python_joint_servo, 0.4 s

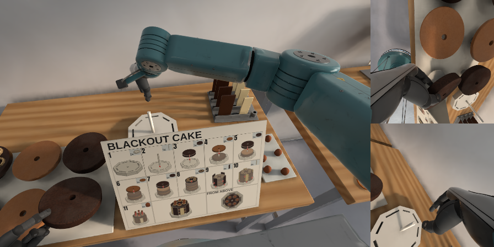R joints 80 10 -81 80 47 -70 53, 552 38 1089, 1 0 -100, 94 34 1, 17, tips 15 25 125, 15 70 126, 7 43 75. L joints -41 16 34 126 77 -69 112, 264 311 975, 71 -70 -8, 6 -6 100, 9, tips 16 -33 124, 15 -69 125, 6 -45 63. Torso joints 435. Base. Head -10 52. Camera 106 -13 1485, 61 -11 -79, -18 -98 0
right.servo_j([1.388, 0.169, -1.422, 1.401, 0.815, -1.218, 0.932])
right.gripper.move(0.017)
right.move_thumb(0.015, 0.025, 0.125)
right.move_index(0.015, 0.070, 0.126)
right.move_middle(0.007, 0.043, 0.075)
left.servo_j([-0.714, 0.278, 0.587, 2.191, 1.345, -1.213, 1.957])
left.gripper.move(0.009)
left.move_thumb(0.016, -0.033, 0.124)
left.move_index(0.015, -0.069, 0.125)
left.move_middle(0.006, -0.045, 0.063)
torso.move(0.435)
base.move(0.000, 0.000, 0.000)
head.move(-0.176, 0.909)

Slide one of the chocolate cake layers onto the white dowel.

right.servo_j([1.399, 0.168, -1.414, 1.404, 0.826, -1.230, 0.928])
right.move_thumb(0.015, 0.025, 0.124)
right.move_index(0.015, 0.069, 0.126)
left.servo_j([-0.704, 0.297, 0.595, 2.189, 1.374, -1.228, 1.955])
left.gripper.move(0.000)
left.move_thumb(0.016, -0.040, 0.122)
left.move_index(0.016, -0.060, 0.123)
